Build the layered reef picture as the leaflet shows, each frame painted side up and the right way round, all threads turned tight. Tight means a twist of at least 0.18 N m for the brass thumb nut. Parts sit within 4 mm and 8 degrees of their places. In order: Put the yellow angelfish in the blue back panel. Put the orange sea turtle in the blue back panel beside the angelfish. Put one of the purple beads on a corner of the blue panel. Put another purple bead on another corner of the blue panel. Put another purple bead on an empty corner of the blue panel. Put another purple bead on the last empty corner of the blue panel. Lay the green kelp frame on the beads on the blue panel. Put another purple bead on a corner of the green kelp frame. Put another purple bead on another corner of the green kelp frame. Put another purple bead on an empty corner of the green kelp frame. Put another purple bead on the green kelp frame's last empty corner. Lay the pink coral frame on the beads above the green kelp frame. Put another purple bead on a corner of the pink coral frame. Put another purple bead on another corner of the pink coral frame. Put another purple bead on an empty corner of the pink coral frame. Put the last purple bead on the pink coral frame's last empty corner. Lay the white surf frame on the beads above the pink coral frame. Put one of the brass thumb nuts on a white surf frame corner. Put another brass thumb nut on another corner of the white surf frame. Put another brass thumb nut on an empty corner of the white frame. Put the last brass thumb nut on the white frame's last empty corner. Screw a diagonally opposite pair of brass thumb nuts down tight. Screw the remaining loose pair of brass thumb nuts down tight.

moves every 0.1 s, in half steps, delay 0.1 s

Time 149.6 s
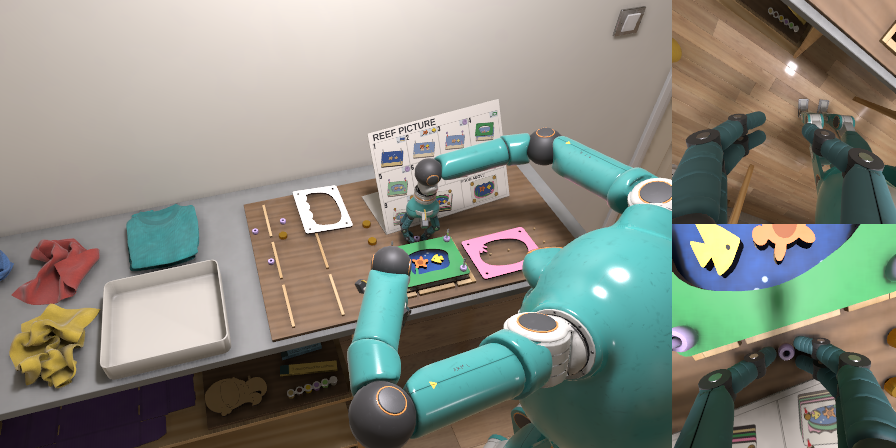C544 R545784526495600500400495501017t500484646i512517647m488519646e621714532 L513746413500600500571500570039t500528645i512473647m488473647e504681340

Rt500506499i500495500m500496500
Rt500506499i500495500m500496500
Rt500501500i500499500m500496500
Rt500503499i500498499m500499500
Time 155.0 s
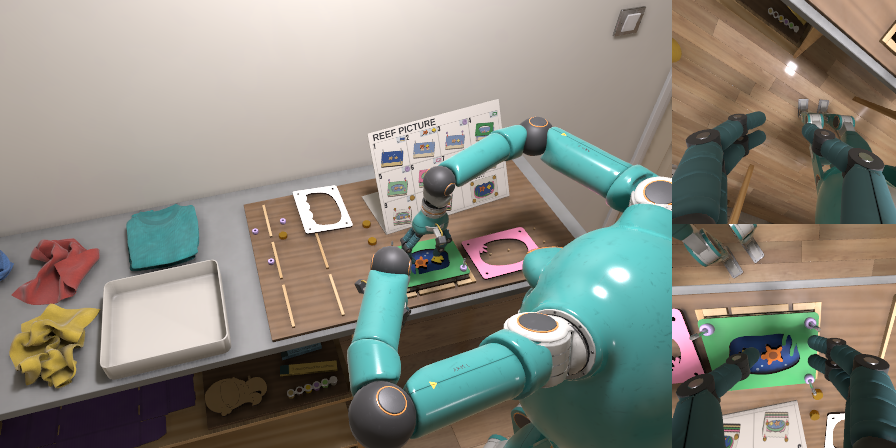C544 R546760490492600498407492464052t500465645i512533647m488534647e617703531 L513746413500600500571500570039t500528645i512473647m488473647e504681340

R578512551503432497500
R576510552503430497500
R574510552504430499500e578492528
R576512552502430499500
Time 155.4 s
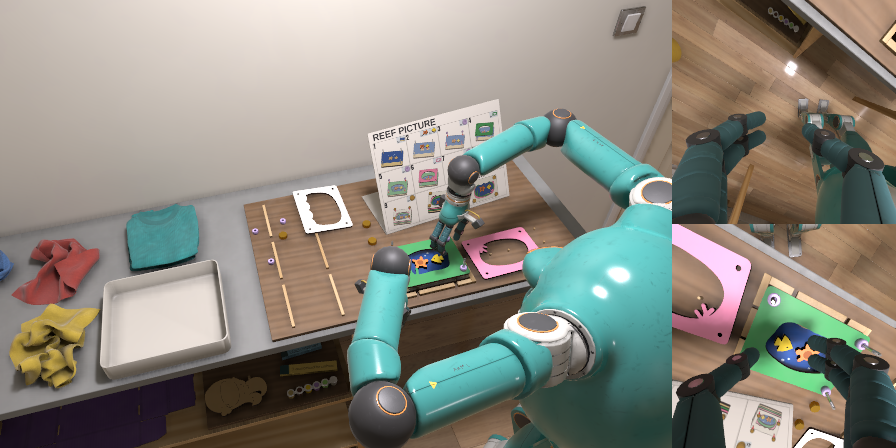C544 R564763502495600498437496423052t500465645i512533647m488534647e634702538 L513746413500600500571500570039t500528645i512473647m488473647e504681339

R576512550501430498500
R578512551501430498500
R581514553501430498500
R581516554499434498500
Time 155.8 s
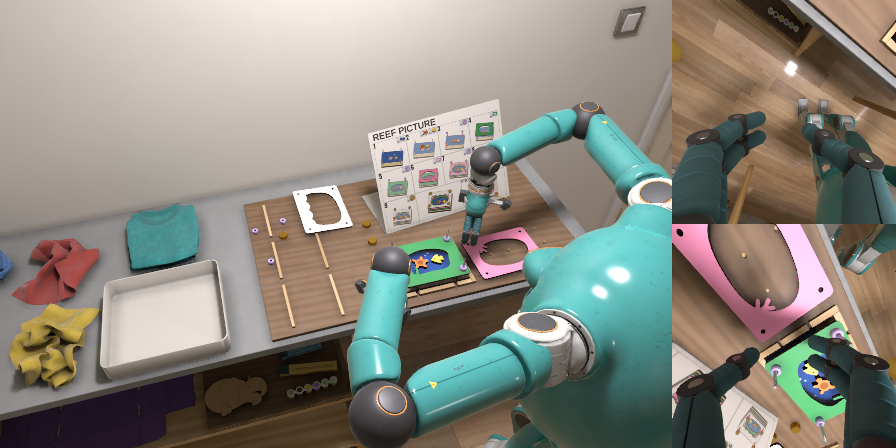C544 R581765513498600498484498401052t500465645i512533647m488534647e653701541 L513746413500600500571500570039t500528645i512473647m488473647e504681339

R579520553499440498500
R564530543500454500500
R545536529500468500500e544498494
R523524515499484498500
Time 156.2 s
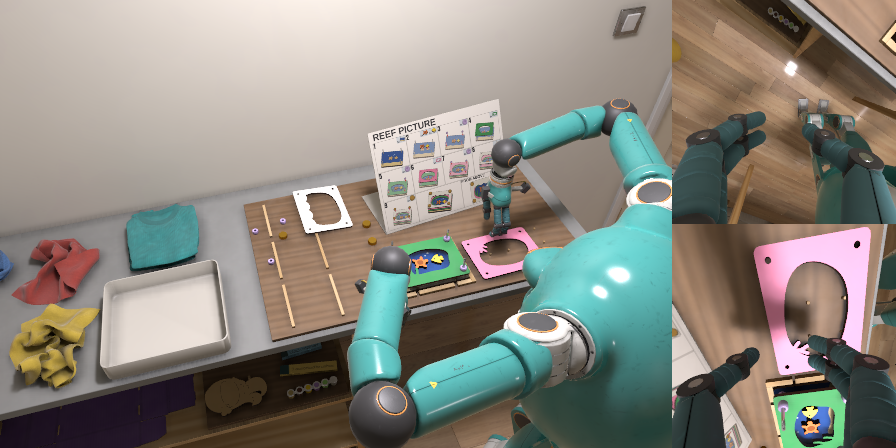C544 R597771523500600498523498403052t500465645i512533647m488534647e668701541 L513746413500600500571500570039t500528645i512473647m488473647e504681339

R506508507502494499500
hold
hold
R500520500t500504500i500496500m500496500
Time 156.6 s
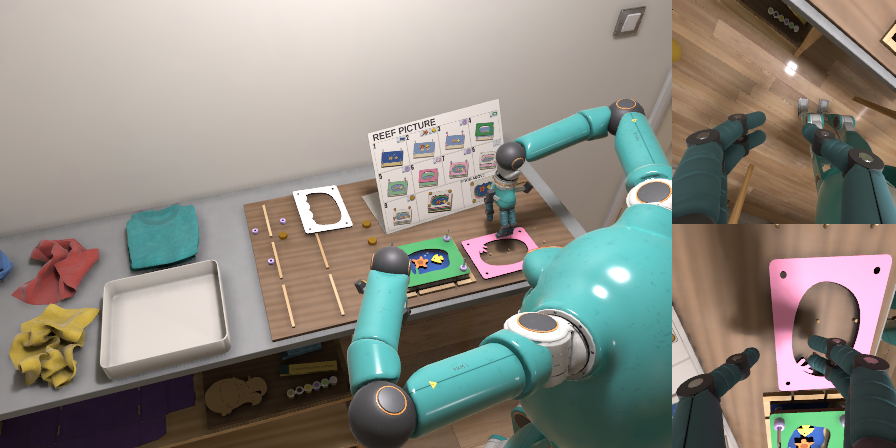C544 R598773524500600498528498404052t500465645i512533647m488534647e669701541 L513746413500600500571500570039t500528645i512473647m488473647e504681340

R500542500502500501500t500505500i500495500m500495500
R500552500502498501500t500505500i500495500m500495500
R500546500503498503500t500505500i500495500m500495500
R502532499t500505500i500495500m500495500
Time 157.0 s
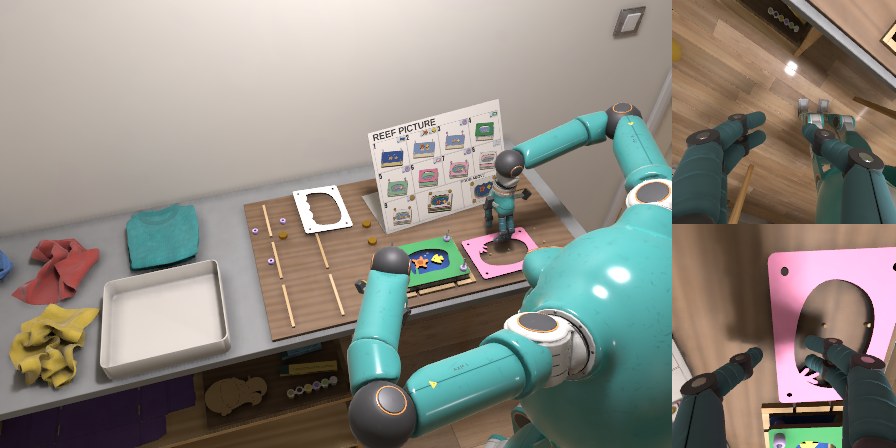C544 R598781524500600500529500404043t500469645i512529647m488529647e668706541 L513746413500600500571500570039t500528645i512473647m488473647e504681340

R502516499t500505500i500495500m500495500
R500506500t500505500i500495500m500495500
Rt500505500i500495500m500495500
Rt500505500i500495500m500495500
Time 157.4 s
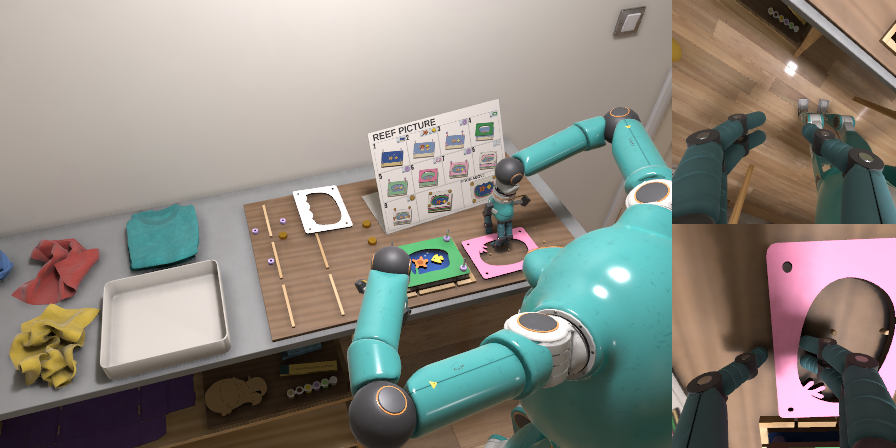C544 R598784524499600501529501404032t500474646i512523647m488524647e668707541 L513746413500600500571500570039t500528645i512473647m488473647e504681340

Rt500506500i500495500m500495500
Ri500495500m500495500
Rt500506499i500495500m500495500
Rt500507499i500495500m500495500
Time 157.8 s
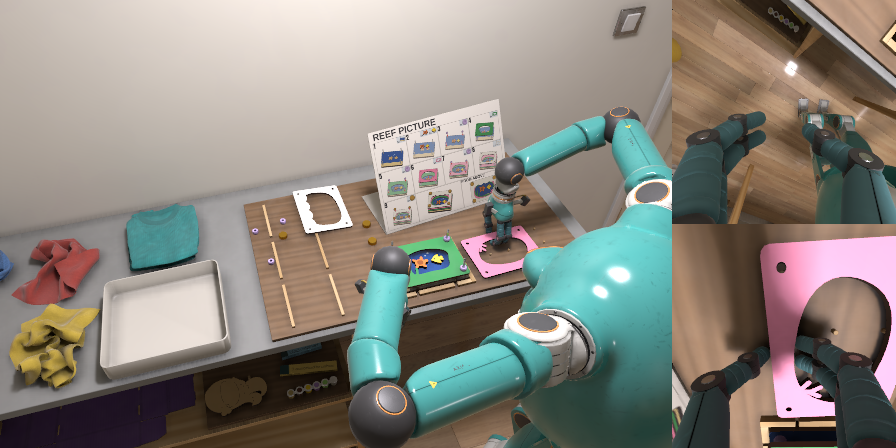C544 R598784525499600501529501404025t500477646i512518647m488518647e668707541 L513746413500600500571500570039t500528645i512473647m488473647e504681340

Rt500502499i500499500m500495500
R501500498t500503499i500498499m500499499
R501486498498504499500t500510496i500493497m500494497
R499466498499510498500t500519493i500487495m500489495
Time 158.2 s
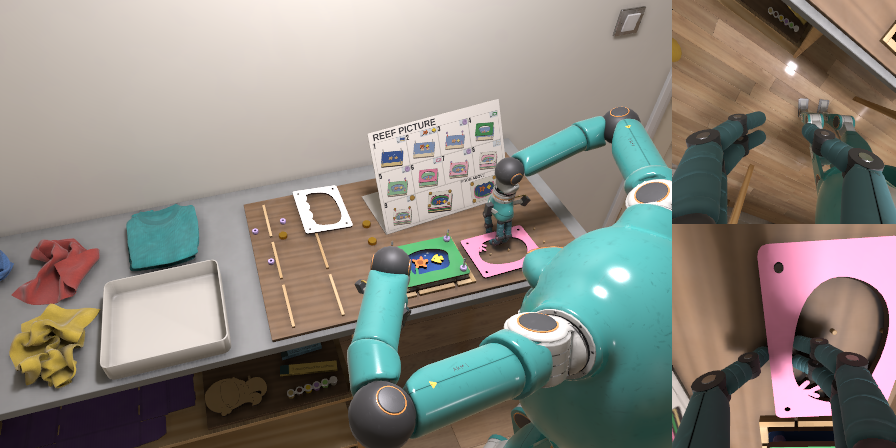C544 R598783524499600500528500404022t500478646i512517647m488515646e668706541 L513747413500600500571500570039t500528645i512473647m488473647e504681340

R498446499500526500500t500522491i500483494m500485494
R495438497500544500500m500484494
R491436496500554500500i500483493
R488440495499556498500
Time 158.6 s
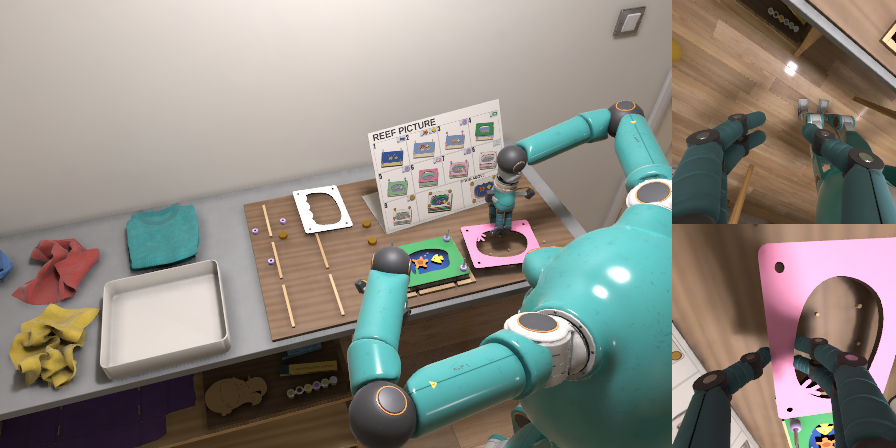C544 R597771523499600501500501400019t500480645i512516647m488515646e669701541 L513746413500600500571500570039t500528645i512473647m488473647e504681339

R483446490499558498500
R478454487500558500500e478478502
R473460485502558499500
R470468481502558499500
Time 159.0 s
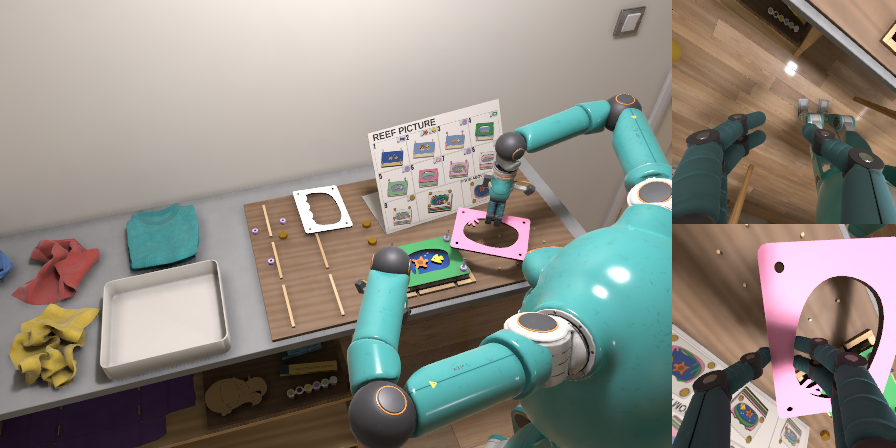C544 R593760521499600502457501410019t500480645i512516647m488515646e664696541 L513746413500600500571500570039t500528645i512473647m488473647e504681340

R467476478500556500500
R465482478500556500500
R463490477500558500500
R463496477500558500500
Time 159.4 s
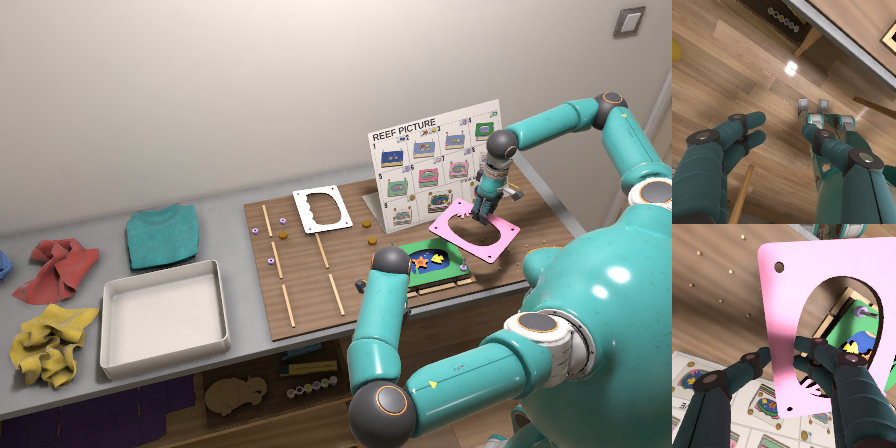C544 R585756516499600503423501436019t500480645i512516647m488515646e655696541 L513746413500600500571500570039t500528645i512473647m488473647e504681340

R465500477501558502500
R463498477501558502500
R463498477501558502500e455496494
R463500477501558502500
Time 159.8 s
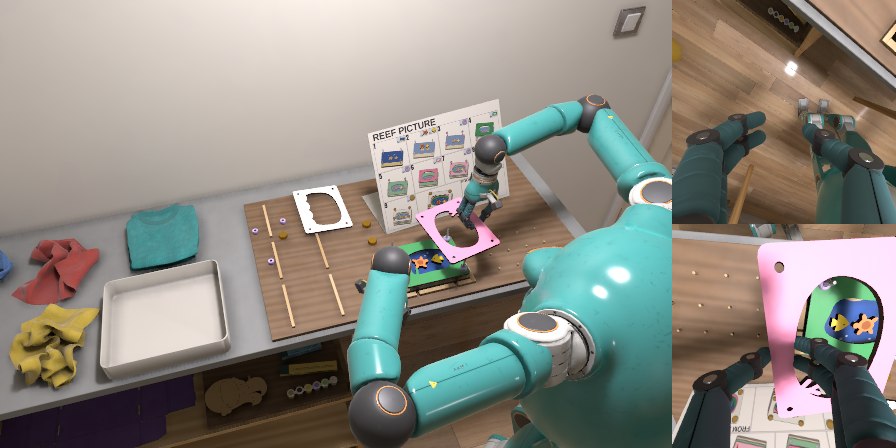C544 R577756511499600503403500474019t500480645i512516647m488515646e645697540 L513746413500600500571500570039t500528645i512473647m488473647e504681340

R462500475501558502500
R462500475501558502500
R463500477502558501500
R463500477502558501500
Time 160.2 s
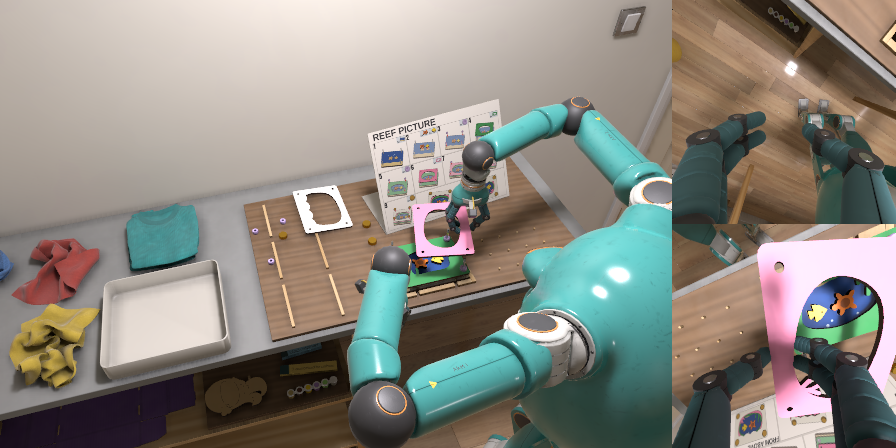C544 R569756506499600504402498518019t500480645i512516647m488515646e634697538 L513746413500600500571500570039t500528645i512473647m488473647e504681340

R462500475501556504500
R460500476501556504500
R460500474501558504500
R459500472501558504500
